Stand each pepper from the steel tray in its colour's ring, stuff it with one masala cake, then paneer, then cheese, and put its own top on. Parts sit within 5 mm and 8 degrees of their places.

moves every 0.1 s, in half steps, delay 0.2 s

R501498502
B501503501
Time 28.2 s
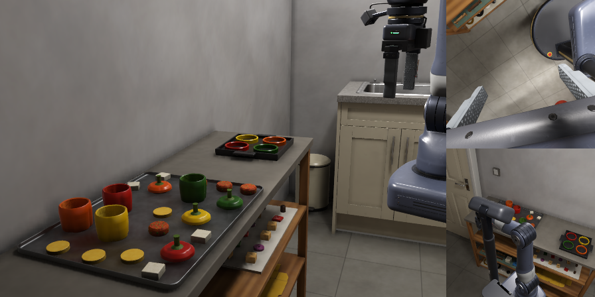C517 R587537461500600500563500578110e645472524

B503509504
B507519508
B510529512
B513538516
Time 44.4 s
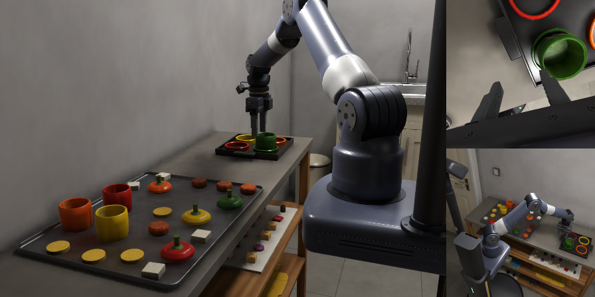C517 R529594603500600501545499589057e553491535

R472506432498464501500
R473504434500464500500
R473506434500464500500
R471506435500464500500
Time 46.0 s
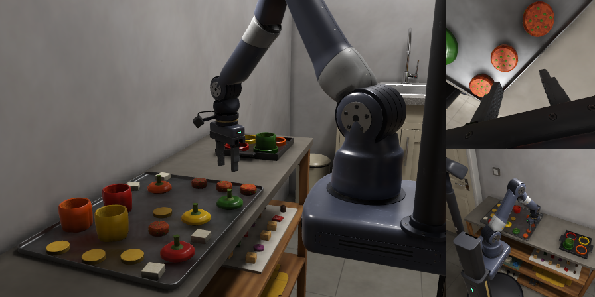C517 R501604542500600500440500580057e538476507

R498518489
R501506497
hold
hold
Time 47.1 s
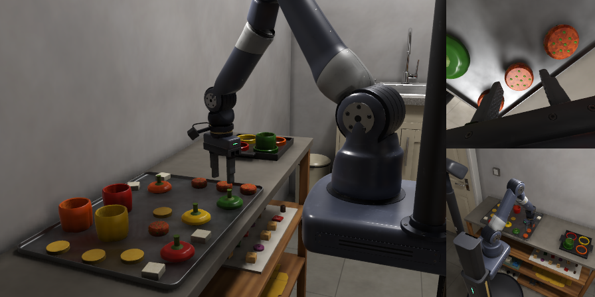C517 R498609536500600500435500576057e533478506

R504508499
R506516498
R506518498
R503516501
R502510499
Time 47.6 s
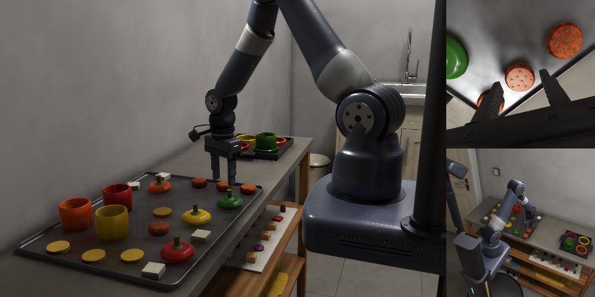C517 R499611536500600500435500576057e532479507

hold
hold
R501500502500500500497
R501500502500500500496
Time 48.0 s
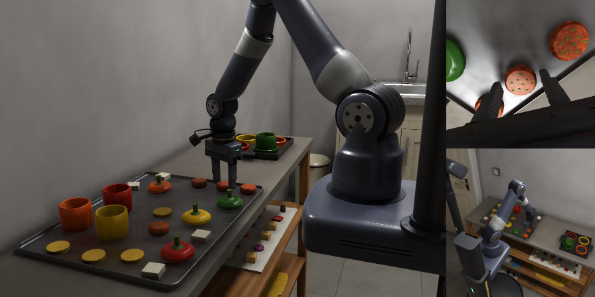C517 R499613536500600500435500576057e531480508

hold
R502498499500500500497
hold
R502498499500500500497
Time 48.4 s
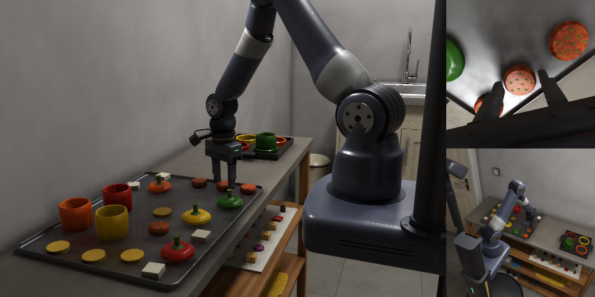C517 R499613536500600500435500576050e531480508

hold
R500500500500500500497
hold
hold
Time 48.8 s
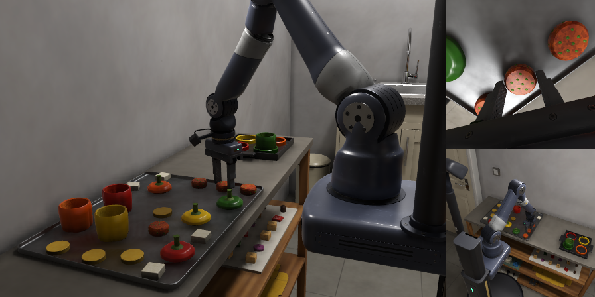C517 R499613536500600500435500576046e531480508

R502500499
R502500499500500500497
R502500499500500500496
R502500499500500500509
R502500499500500500497
hold
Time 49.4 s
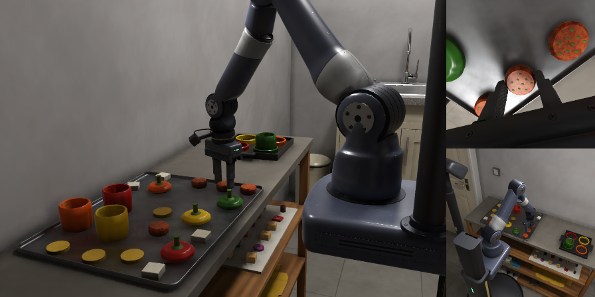C517 R499613536500600500435500576043e531480508

hold
R502480499500500500496
R502456503500500500509
R511438524498504501497
R522428548498510501509
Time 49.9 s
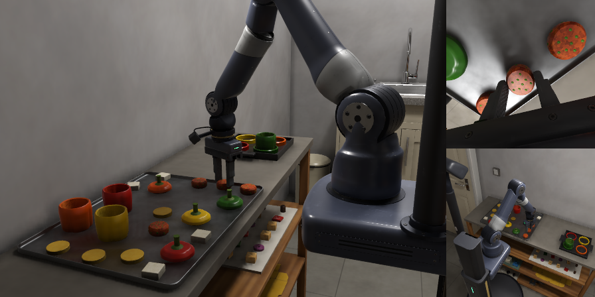C517 R499610536500600500435500576040e531479507

R534436573500516500500
R541450590502522499500
R544466595500524500500
R543474596500526500500
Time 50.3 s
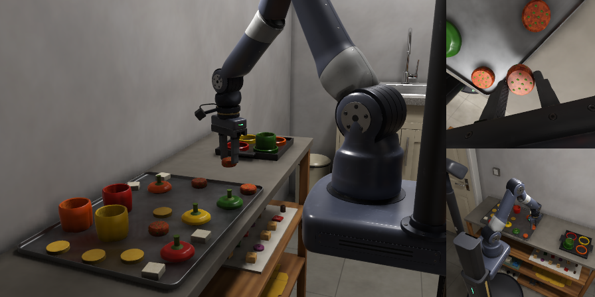C517 R505597548500600500443500582040e541474506

R544478598502528499500
R545480600502530499500
R546484601500530500500
R544488598500528500500
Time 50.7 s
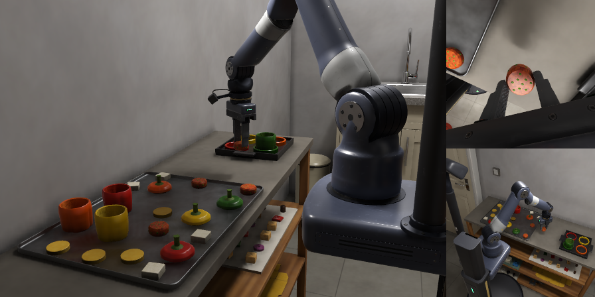C517 R514591570500600500461500592040e547475514

R545492600502528499500
R545494600502528499500
R545496600501528502500
R546500601501526502500
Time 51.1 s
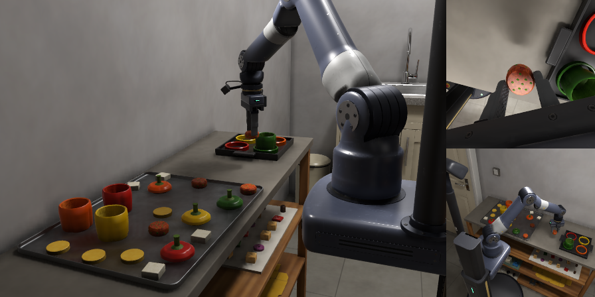C517 R524589592500600499482501598040e551482525

R542506595502522499500
R541512590502520499500
R528518563
R517520537502504499500
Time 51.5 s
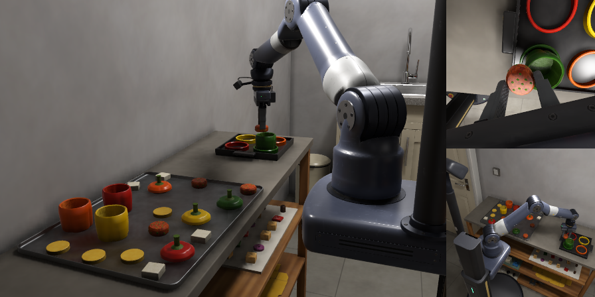C517 R534590614500600499501501600040e555494538

R507512514502502499500
R502504503
hold
hold
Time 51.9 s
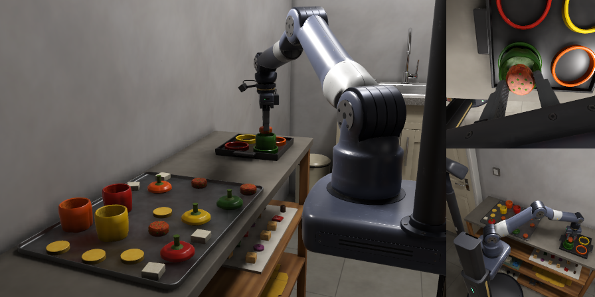C517 R538593622500600500504500600040e557503545

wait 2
R499498496
hold
R498496497
hold
R501498497
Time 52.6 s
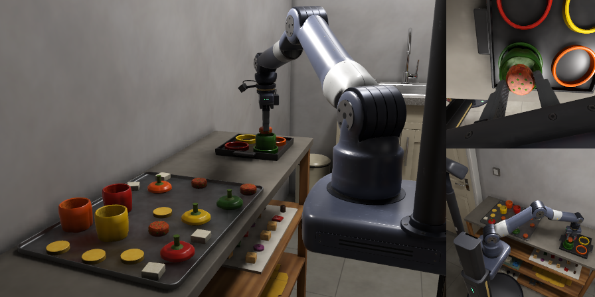C517 R537594621500600500504500600040e557503545

hold
R502504499
R502512499
R502520499
R502520499
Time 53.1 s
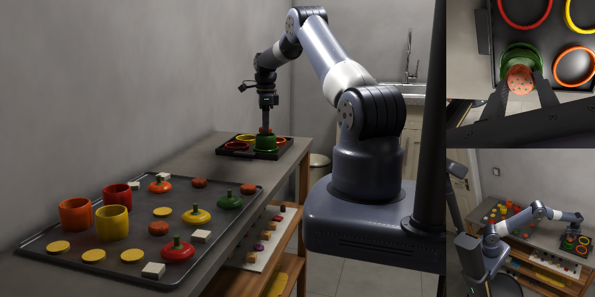C517 R537594621500600500504500600040e557503545

R502514499500500500514
hold
R501500497
hold
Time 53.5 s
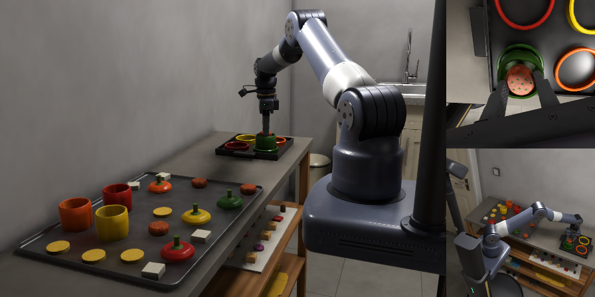C517 R538598621500600500504500600042e556505546

hold
hold
R499480496
R497462488501500502494
R484462455501506502500
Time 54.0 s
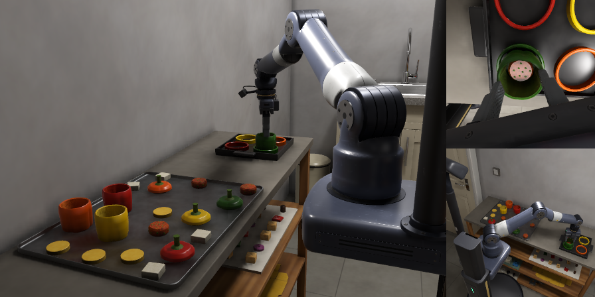C517 R538598621500600500504500600054e556505546

R473472420500512500500
R465478401499518498500
R464486396499522498500
R463492395500524500500
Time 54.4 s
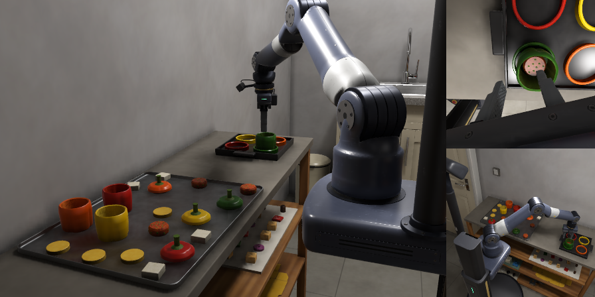C517 R534591612500600500509500600048e556495539

R462494393500524500500
R462494393498526501500
R463496395498528501500
R464498396500528500500
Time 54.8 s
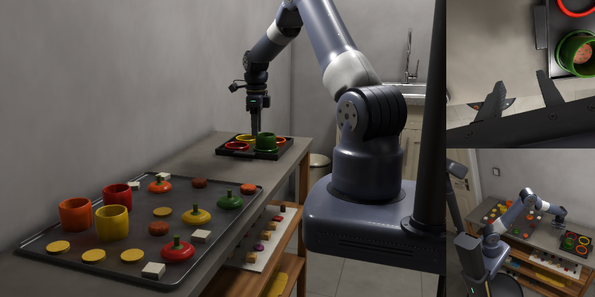C517 R526589590500600501526499597048e552481525

R462498393500530500500
R463500395498530501500
R462502393498532501500
R462502396497532499500
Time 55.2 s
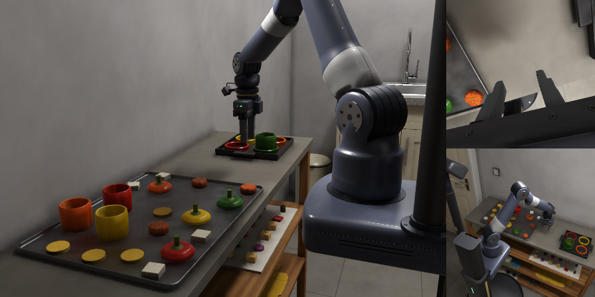C517 R517589567500600501546499589048e550473512

R463502397497532499500
R463502397500532500500
R464502396500534500500
R464504396498534501500
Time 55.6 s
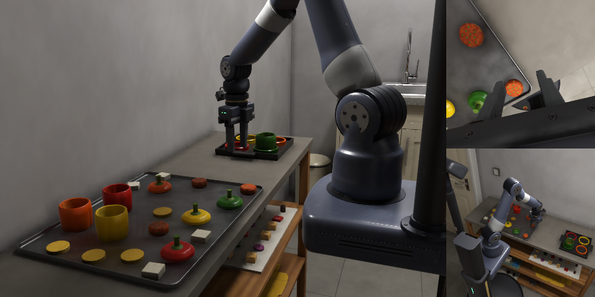C517 R508589544500600500566500575048e547468501

R462504396498534501500
R463506397498534501500
R463506397500532500500
R462506396500534500500
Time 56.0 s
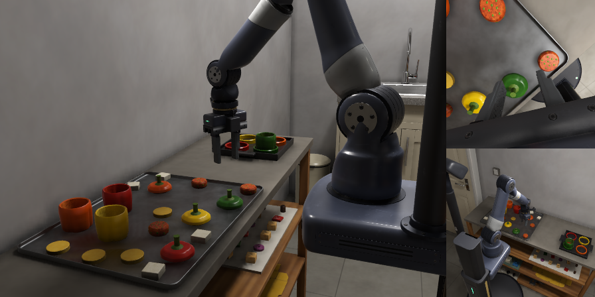C517 R500590521500600500583500556048e544466490

R463508397498534501500
R464508399498532501500
R462508400498530501500
R461510399498530501500
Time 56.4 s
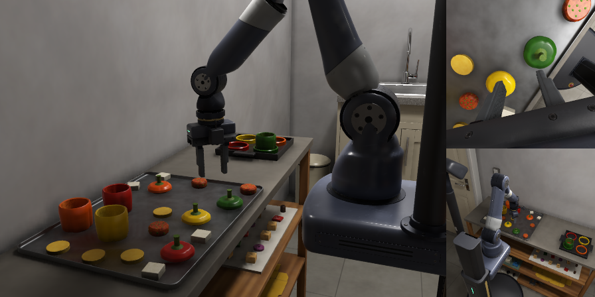C517 R492592498500600501594500534048e540465480

R460510397498532501500
R462512400498530501500
R461512399498528501500
R462514400500526500500
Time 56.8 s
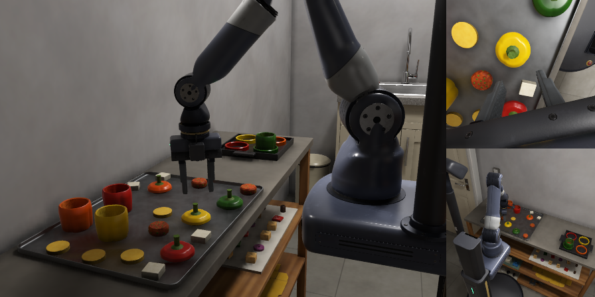C517 R483594476500600501599500511048e534467471

R462516400500526500500
R462520400498526501500
R462524400498524501500
R466530405498522501500
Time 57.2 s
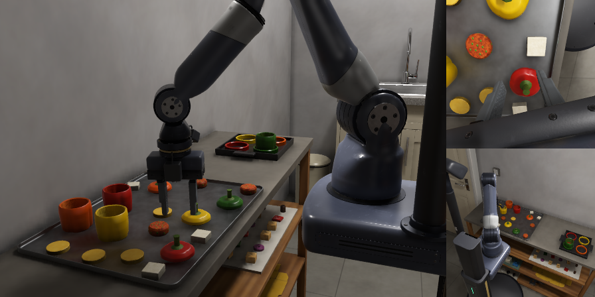C517 R475598453500600501600500490048e527472460

R471538416498518501500
R480540448498510501500
R492538477
R498520494
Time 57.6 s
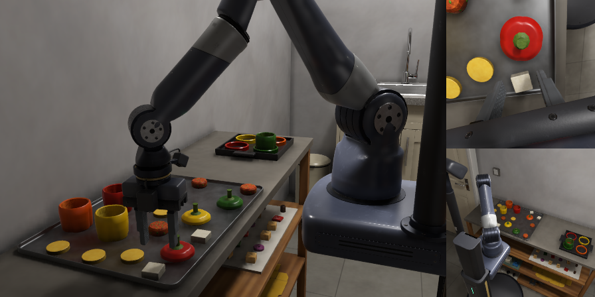C517 R467604433500600501597500474048e519480449

R500506500
hold
hold
hold
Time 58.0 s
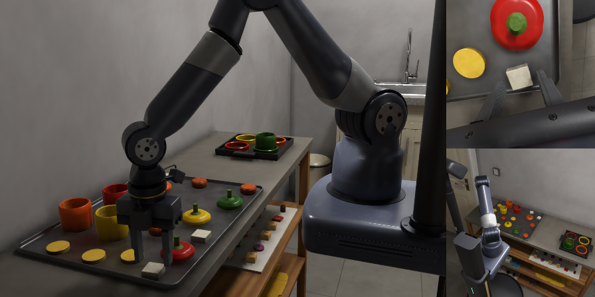C517 R465610429500600500596500473048e516484446

hold
R502498503
R503498505
R503498505
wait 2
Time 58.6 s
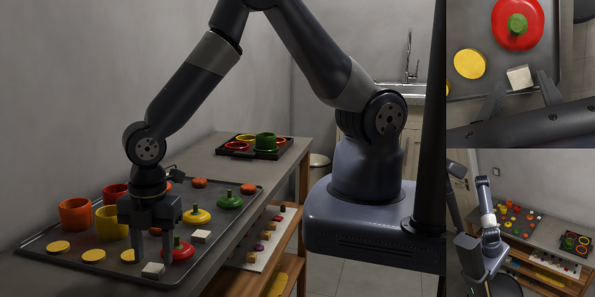C517 R465610430500600500596500473048e516484446

R501506497
R498514494500498500500
R498516497
R500516500
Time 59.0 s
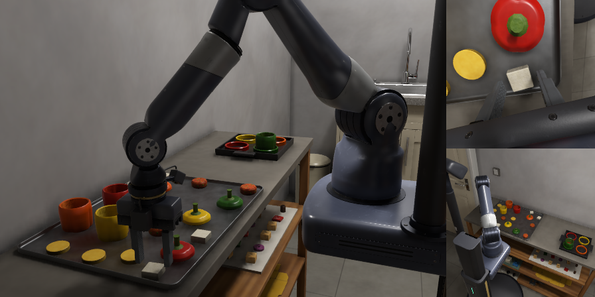C517 R465611429500600500596500473048e515484446

hold
hold
R501498502500500500497
hold
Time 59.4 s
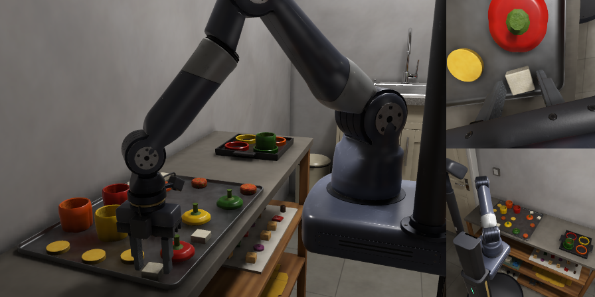C517 R465614429500600500597500474048e513486445

R501500502500500500497
R501500502500500500497
R503498501500500500497
R503498501500500500497
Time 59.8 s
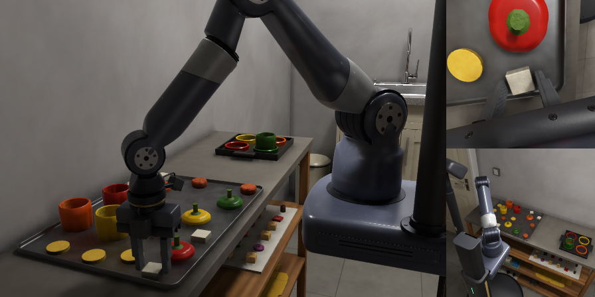C517 R465614429500600500597500474042e513486445

R503498501500500500497
R501498502498500501497
R500498500498500501497
R501498502500500500497
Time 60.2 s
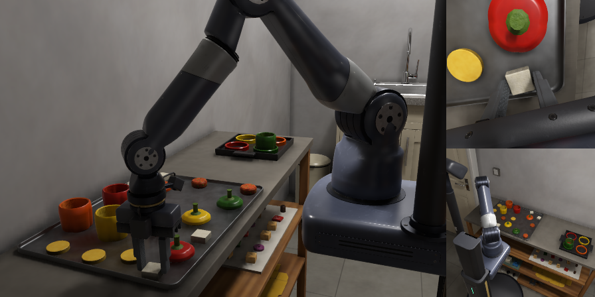C517 R465614429500600500597500474036e513486445

R503498501500500500497
hold
R501500502500500500497
hold
